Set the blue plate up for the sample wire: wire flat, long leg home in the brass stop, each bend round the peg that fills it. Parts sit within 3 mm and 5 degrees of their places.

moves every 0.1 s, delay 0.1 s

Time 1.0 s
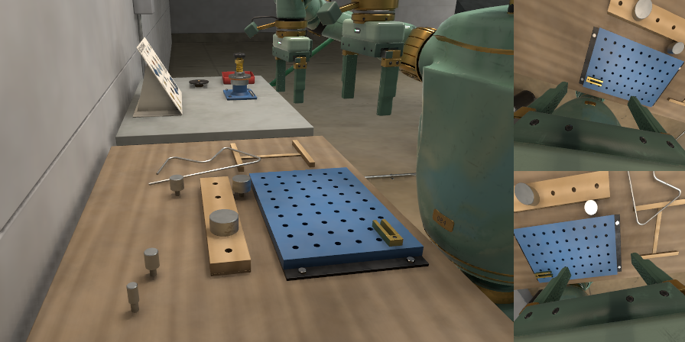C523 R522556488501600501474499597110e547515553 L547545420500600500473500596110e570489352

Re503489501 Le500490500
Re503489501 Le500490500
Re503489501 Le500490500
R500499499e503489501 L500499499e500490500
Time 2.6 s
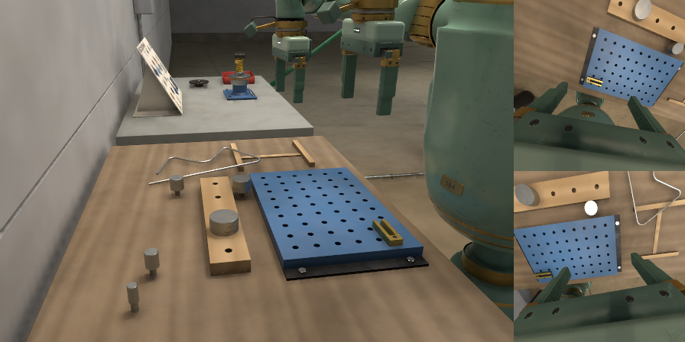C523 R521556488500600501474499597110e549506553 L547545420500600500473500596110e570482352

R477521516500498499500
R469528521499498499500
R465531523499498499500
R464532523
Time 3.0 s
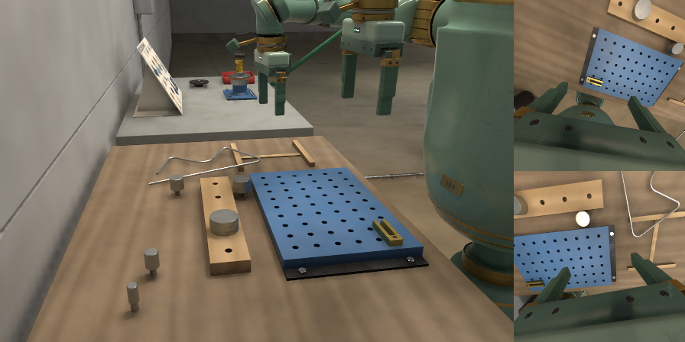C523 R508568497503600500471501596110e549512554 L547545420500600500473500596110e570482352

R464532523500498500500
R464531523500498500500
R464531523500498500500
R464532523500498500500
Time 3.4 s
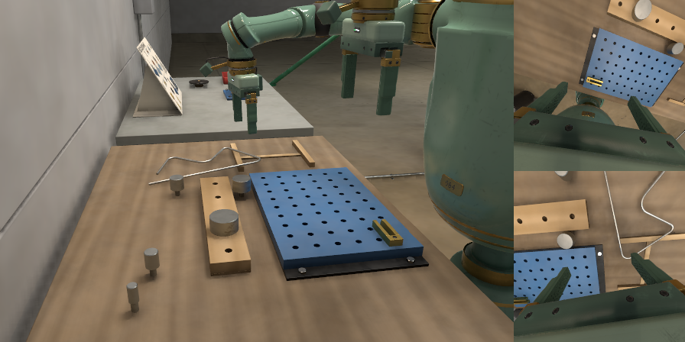C523 R493582507505600500469502595110e546518551 L547545420500600500473500596110e570482352

R464532523500498500500
R465531522500498500500
R469530520500498500500
R473529517500498500490
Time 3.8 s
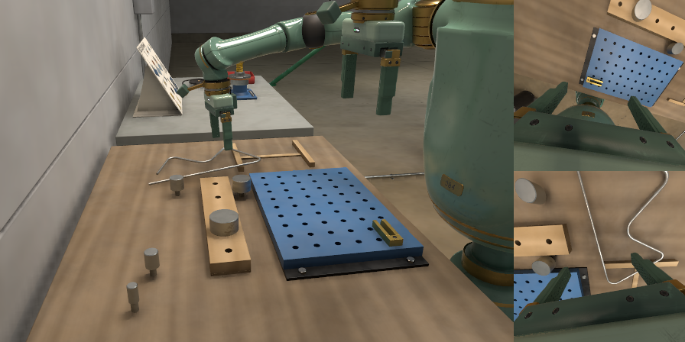C523 R479596517507600500466503594110e540525543 L547545420500600500473500596110e570482352

R479526513
R486521508
R493511504
hold
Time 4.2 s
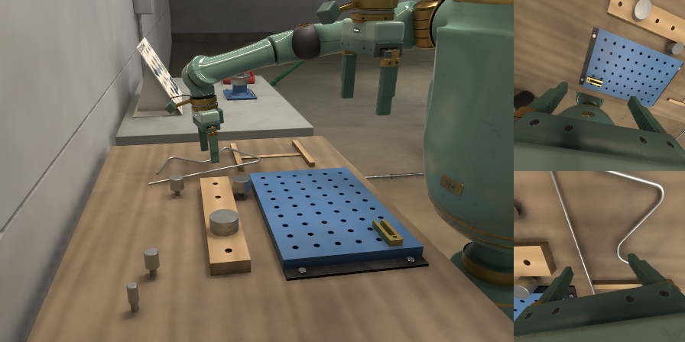C523 R472605521508600500465503594100e536531535 L547545420500600500473500596110e570482352

R500500499
hold
hold
hold
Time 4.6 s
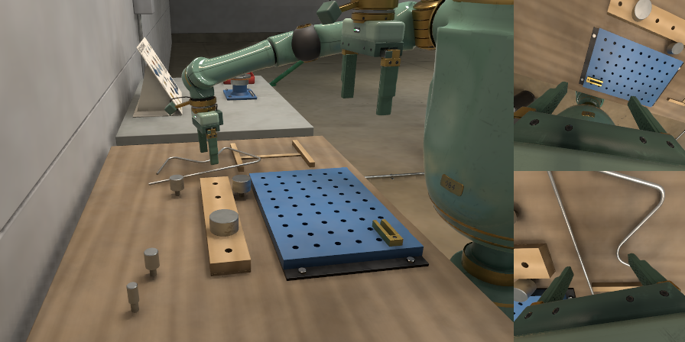C523 R472605521507600500465502594100e536531535 L547545420500600500473500596110e570482352

hold
hold
hold
R500498500
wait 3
R501507501501499500500e498500496
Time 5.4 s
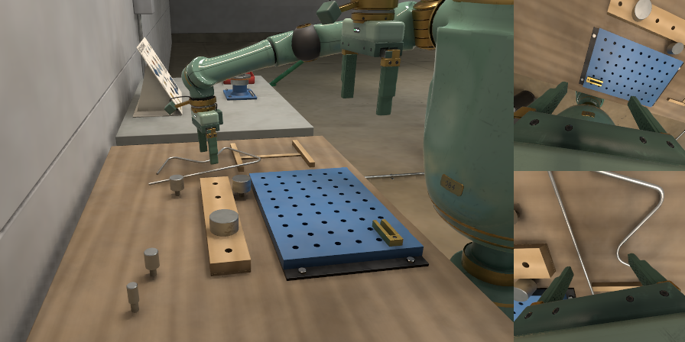C523 R472604521507600500465502594100e536531535 L547545420500600500473500596110e570482352

R502515501502499499500
R501516500
R501514500
R500507500
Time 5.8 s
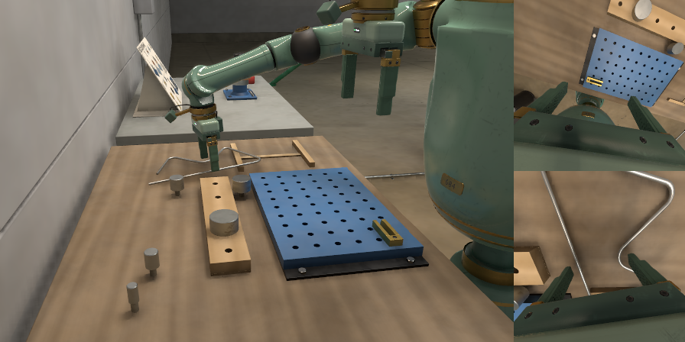C523 R472611521508600502464501593100e535533532 L547545420500600500473500596110e570481352

hold
L501499500
R501500500500500500460
R501500500500500500460
R501499500500500500460
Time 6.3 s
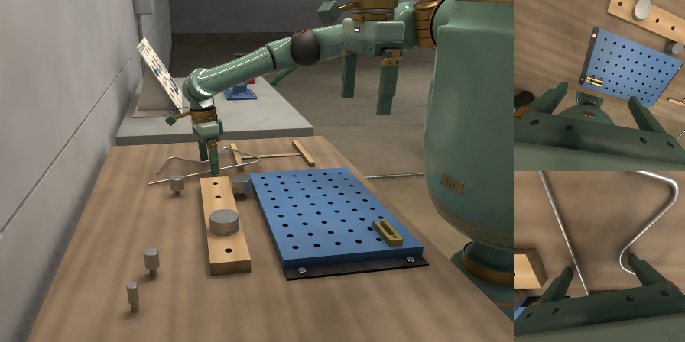C523 R472611521508600502464501593082e535533532 L547545420500600500473500596110e570481352

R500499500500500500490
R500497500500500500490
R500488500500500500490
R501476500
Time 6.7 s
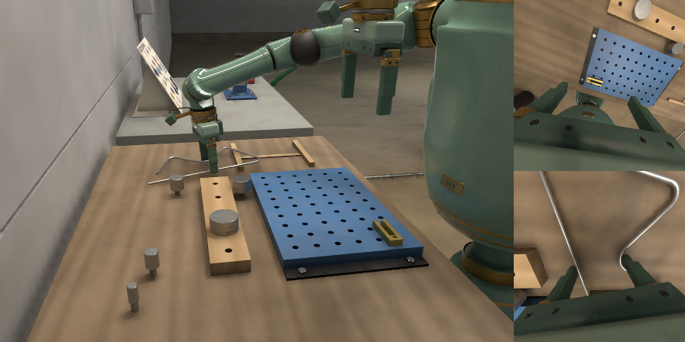C523 R472611521508600502464501593082e535533532 L547545420500600500473500596110e570481352

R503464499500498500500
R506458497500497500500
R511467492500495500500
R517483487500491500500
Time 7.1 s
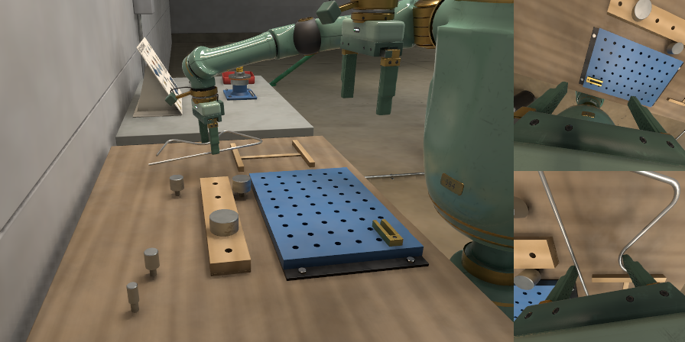C523 R474596520507600502461501592082e537527538 L547545420500600500473500596110e570481352

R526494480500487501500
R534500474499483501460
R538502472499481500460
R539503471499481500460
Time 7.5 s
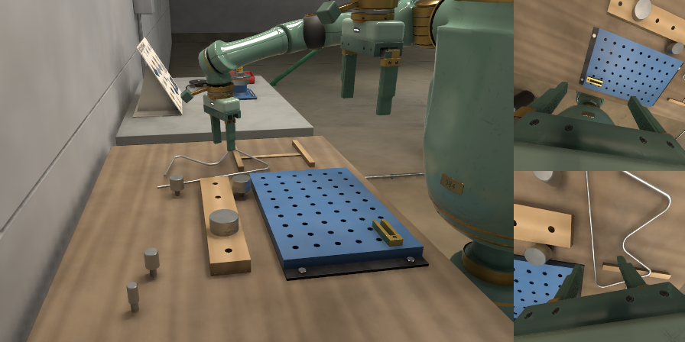C523 R487594509505600503440500580034e543524547 L547545420500600500473500596110e570481352

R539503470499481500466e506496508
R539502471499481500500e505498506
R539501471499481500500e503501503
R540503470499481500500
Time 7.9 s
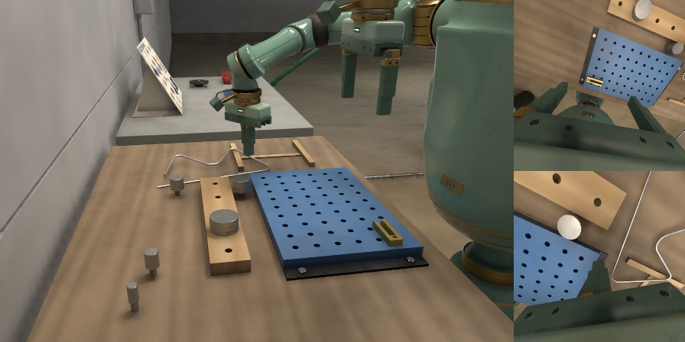C523 R501595498503600503422500563000e545524549 L547544420500600500473500596110e570481352

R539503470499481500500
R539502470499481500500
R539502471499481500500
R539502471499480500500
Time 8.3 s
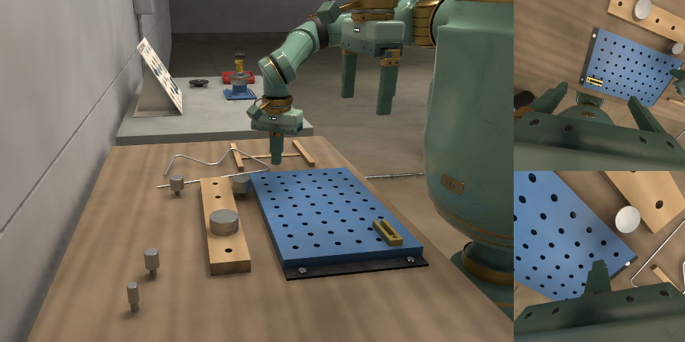C523 R518596486501600503408500539000e545525549 L547545420500600500473500596110e570481352

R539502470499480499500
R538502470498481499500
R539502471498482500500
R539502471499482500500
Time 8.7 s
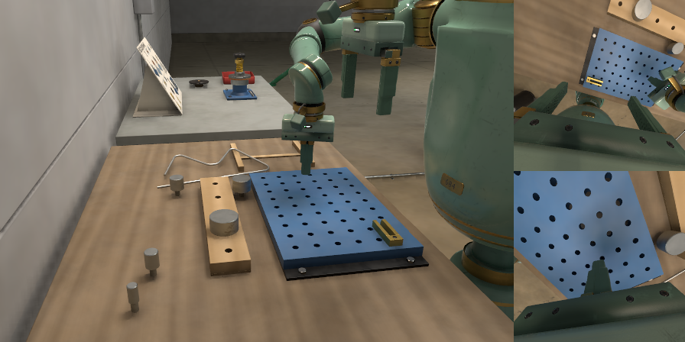C523 R536597471500600501400500507000e540529541 L547545420500600500473500596110e570481352

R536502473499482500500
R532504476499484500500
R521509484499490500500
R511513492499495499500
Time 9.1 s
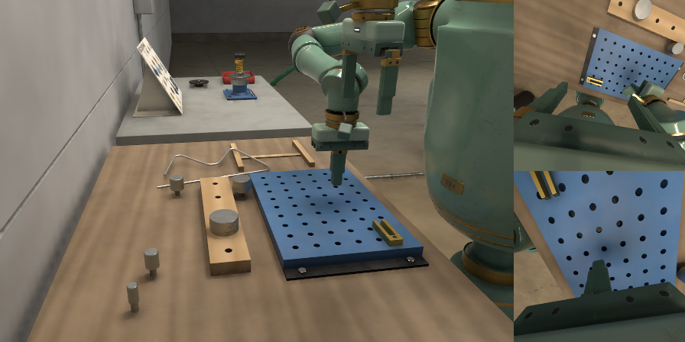C523 R549599461500600500401500485000e535533531 L547545420500600500473500596110e570481352

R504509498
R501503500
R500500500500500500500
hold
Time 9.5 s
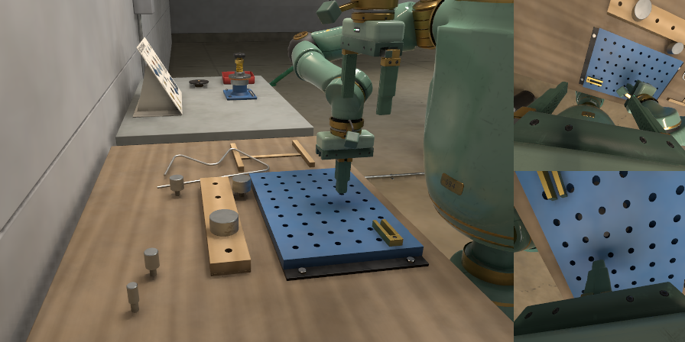C523 R550602461501600499401500484000e535535530 L547545420500600500473500596110e570481352

R500499501500501500540
R494499505500504501540
R486498510500507501540
R477498517500512501540
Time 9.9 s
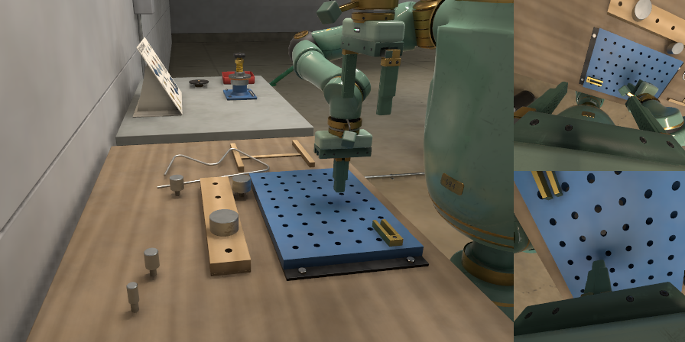C523 R547602463500600499401500489000e536534533 L547545420500600500473500596110e570481352

R470497522500516502540
R466497525500518502540
R466497526500518502540
R466497526501518502540
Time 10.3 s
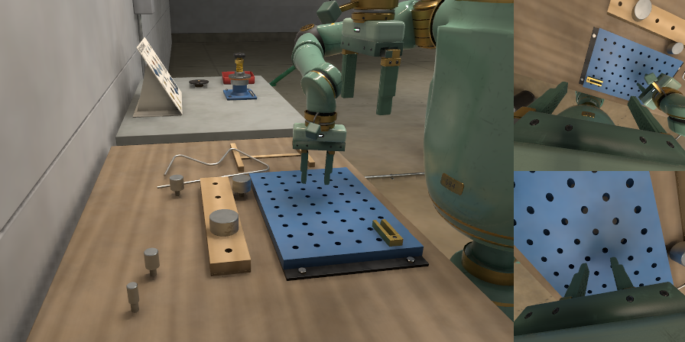C523 R535601472498600500401498511055e540531541 L547545420500600500473500596110e570481352

R466496526501518502538
R466496526501518502500
R466497526501518502500
R466497526501518502500
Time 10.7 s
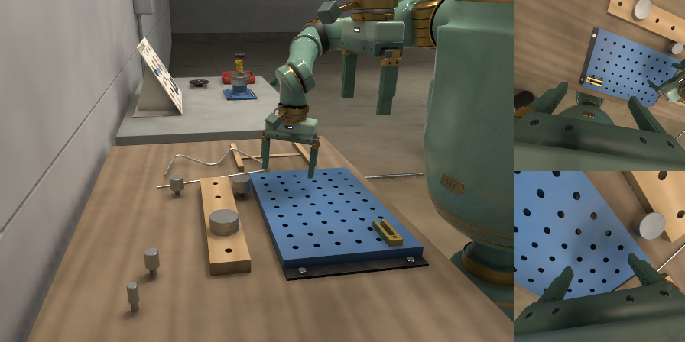C523 R518599484495600502409495540100e545527549 L547545420500600500473500596110e570481352

R467497525501518502500
R467496526502518502500
R466496526502518502500
R466497526502518502500
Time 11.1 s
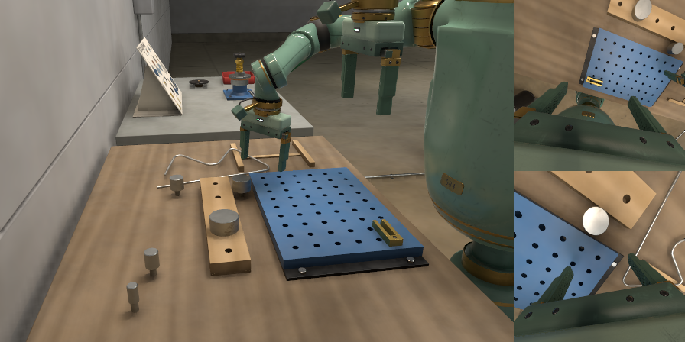C523 R504598496494600506423492563100e546526550 L547545420500600500473500596110e570481352

R467497526501518502500
R467497526501518501500
R467497526502518501500
R468496525502518502500
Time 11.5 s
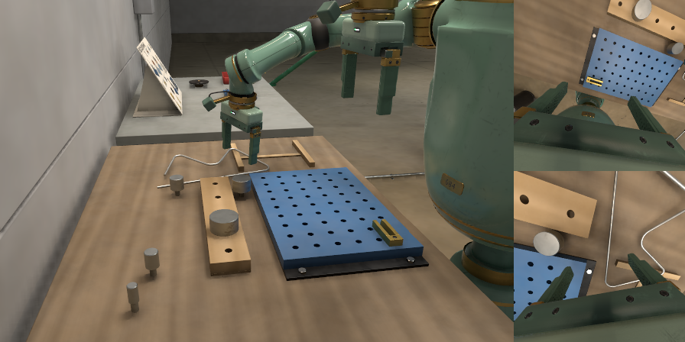C523 R490597507495599509443489581100e545525548 L547544420500600500473500596110e570481352

R469496524502517502500
R475497519502513501500
R482498513501509501500
R491499507501505501500
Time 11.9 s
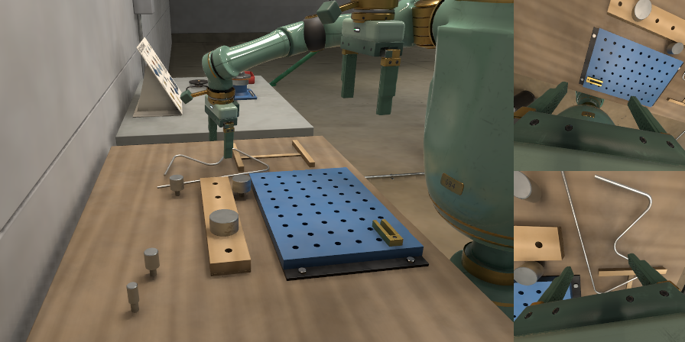C523 R479596516496599512461487591100e541526544 L547545420500600500473500596110e570481352

hold
hold
hold
hold
hold
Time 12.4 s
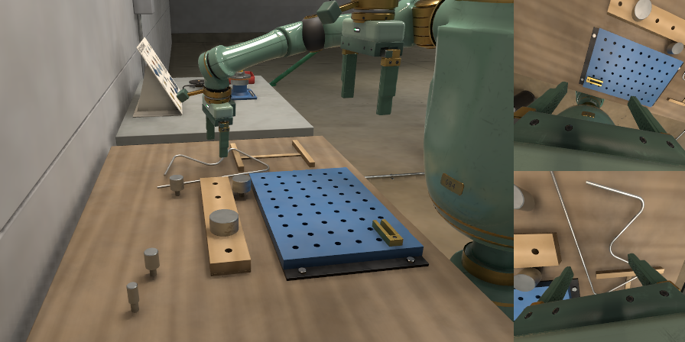C523 R478596516496599513462486592100e541526544 L547545420500600500473500596110e570481352

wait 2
R501508500500500500495
R501516500
R501522500
R501525501e498507495
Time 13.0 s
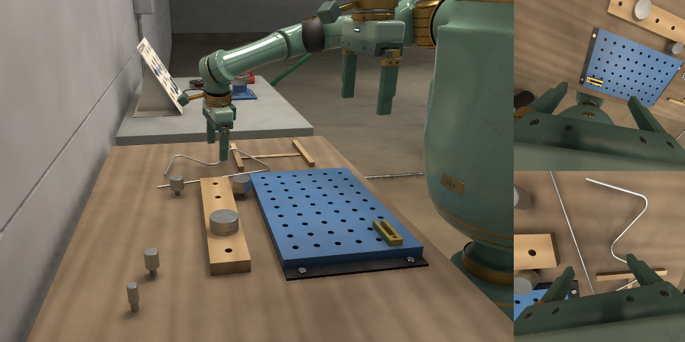C523 R478601516496599513462486592095e541528543 L547545420500600500473500596110e570481352

R501523501500500500500
R501519500
R501515500
R500512500
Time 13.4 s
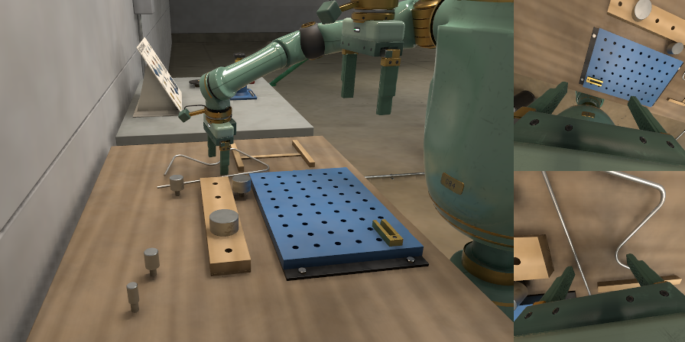C523 R478610517496599513462486592095e540531541 L547545420500600500473500596110e570481352

R500508500
R500503500
R500503500500500500460
R500503500501500500460
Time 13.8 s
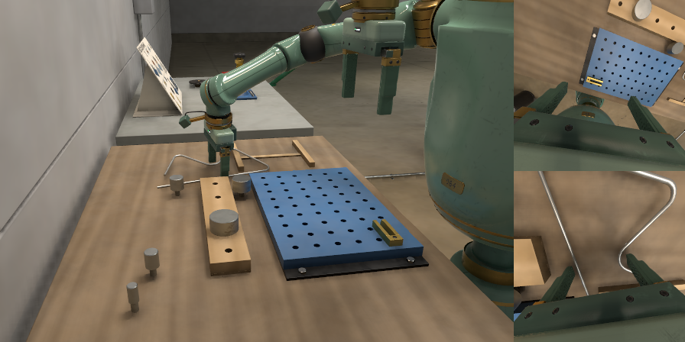C523 R478612517496599512462487592092e540532540 L548544420500600500473500596110e570481352

R501502500501500500460
R501502500501500500490
R501496500501500500490
R500487500501500500490
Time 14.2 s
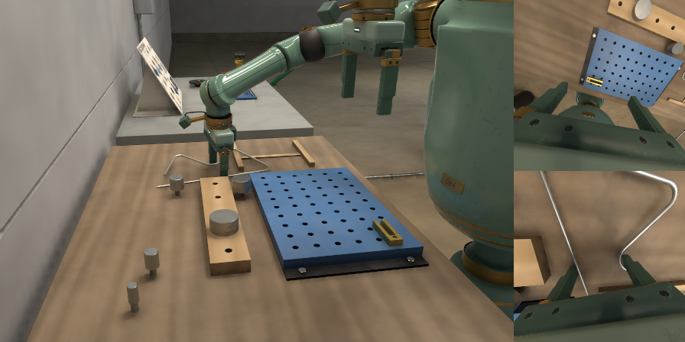C523 R478612517496599513462487592082e540532540 L547545420500600500473500596110e570481352

R501472499
R505460497500498500500
R511460492500494500500
R518470485499490500500
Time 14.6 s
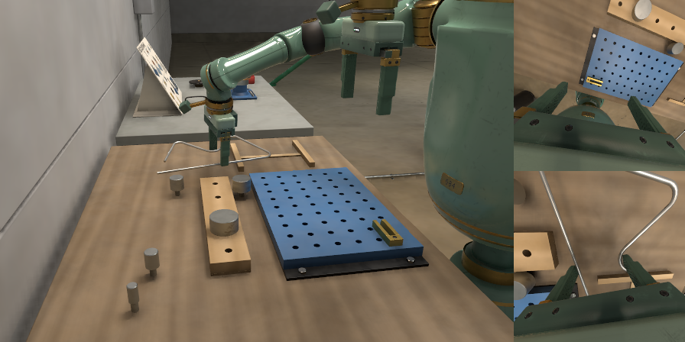C523 R480601516496599513460486591082e541528543 L547544420500600500473500596110e570481352

R525482480499487499500
R531493476499484498500
R534499474499482498500
R535502474498482498500
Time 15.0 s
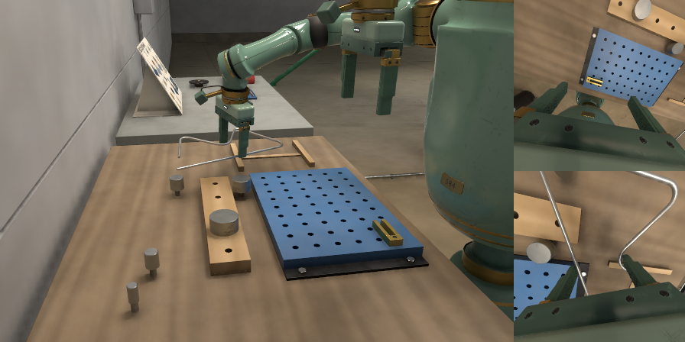C523 R492595505494599510439488579082e545524549 L547545420500600500473500596110e570481352

R535502473498482498500
R535502473499482499500
R535501473499481499500
R535502473499481498500
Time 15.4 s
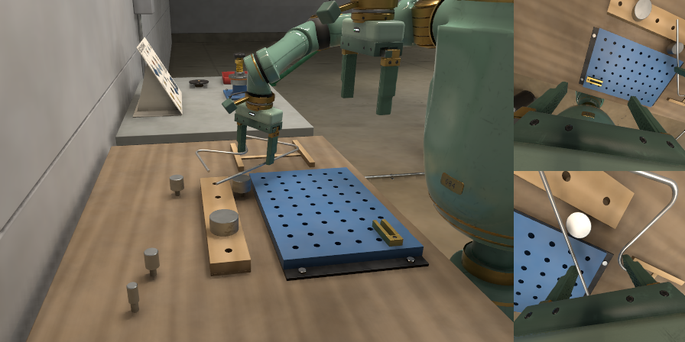C523 R507596494493600506420491560082e546525550 L547545420500600500473500596110e570481352

R535502473499482497500e495501495
R534502474499482498500e494501493
R534501474499482498500
R535502474499482498500
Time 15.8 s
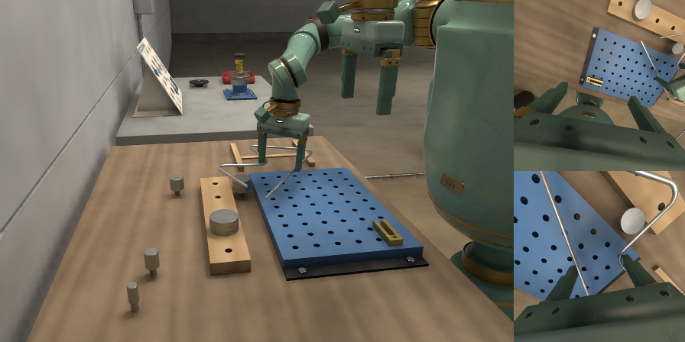C523 R521597482495600503407494536082e544527547 L547544420500600500473500596110e570481352

R535502474499482498500
R534502474500482498500
R535502474500482498500
R535502474500482498500
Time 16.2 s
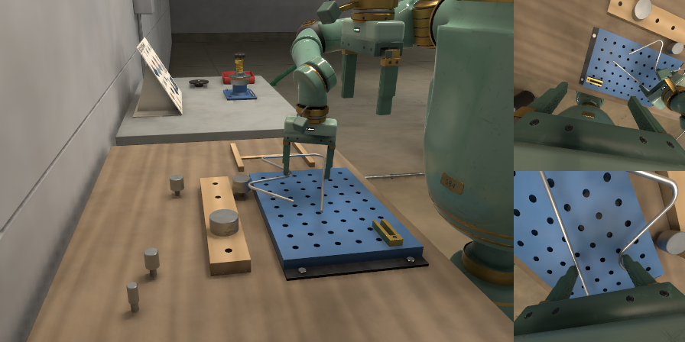C523 R536598471498600502400497509082e539530540 L547545420500600500473500596110e570481352

R533502475499483498500
R531504477500485498500
R524507483500488499500
R514510490500493499500
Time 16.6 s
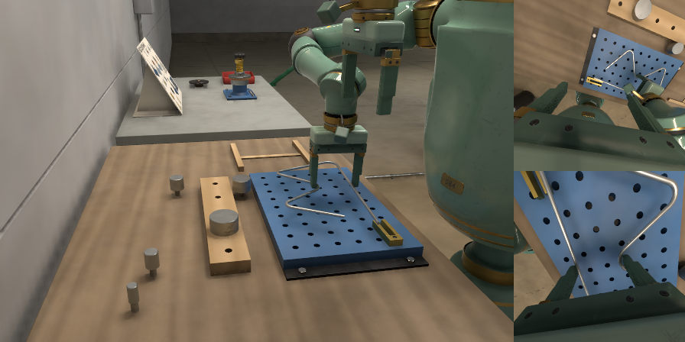C523 R547600462500600502401500488082e535533532 L547545420500600500473500596110e570481352

R506509496499497499500
R502505499
hold
hold
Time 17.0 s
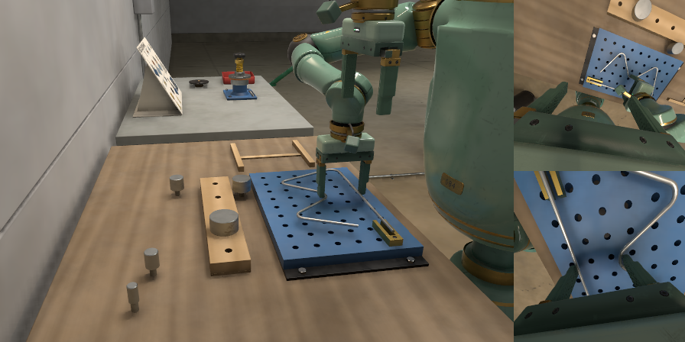C523 R550603460501600501401501484082e535536529 L547545420500600500473500596110e570481352

hold
R499503500501500501500
R498506500501499502500
R499508500
R500507499
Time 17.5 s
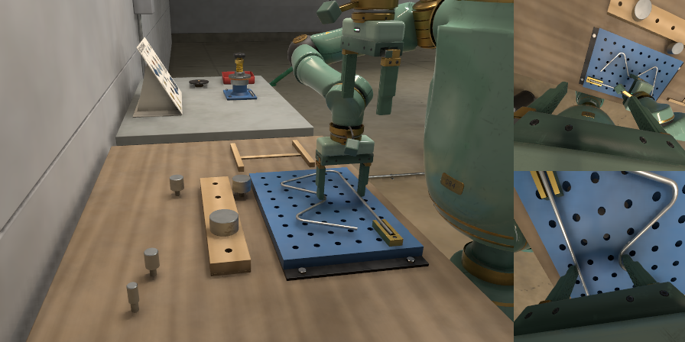C523 R549605460499600502401500483082e535538528 L547545420500600500473500596110e570481352

R500504498
R500501498
hold
R501499499
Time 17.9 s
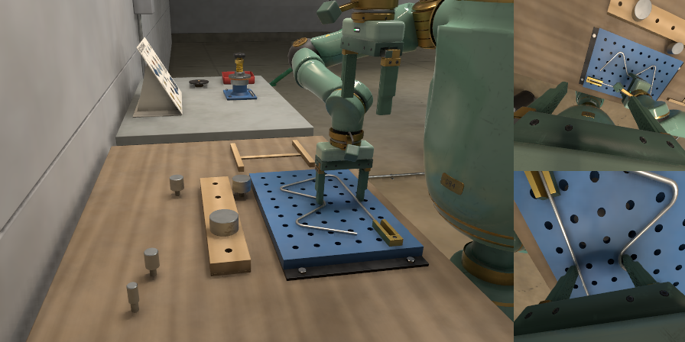C523 R549607459499600501401500483082e535539528 L547545420500600500473500596110e570481352

hold
hold
R500500500500500500514
hold
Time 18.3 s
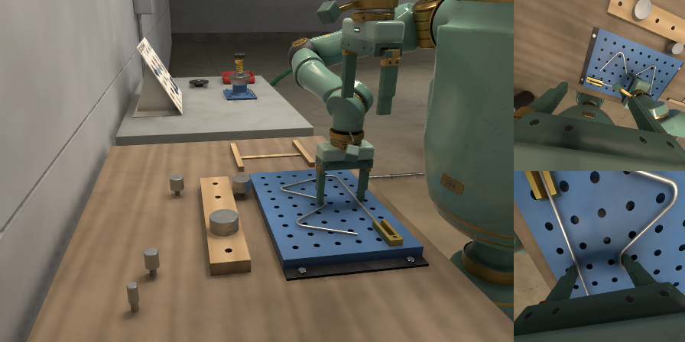C523 R549607459499600502401499483083e535539527 L547545420500600500473500596110e570481352

hold
hold
R501498500
R501490500
R499480501500500500470
